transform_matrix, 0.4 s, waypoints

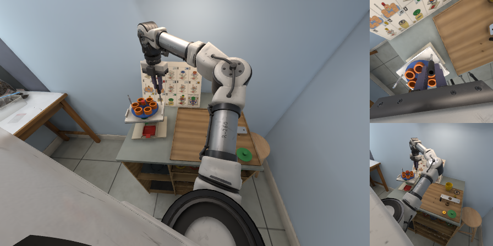R 692 385 1060, -1 0 -100, 10 -100 0, 17. Base. Camera 242 33 1399, 61 28 -74, 41 -91 0
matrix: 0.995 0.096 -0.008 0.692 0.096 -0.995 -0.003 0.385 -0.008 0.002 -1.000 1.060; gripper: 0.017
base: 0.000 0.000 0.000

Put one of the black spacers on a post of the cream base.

matrix: 0.995 0.095 -0.008 0.693 0.095 -0.995 -0.003 0.385 -0.008 0.002 -1.000 1.051; gripper: 0.010
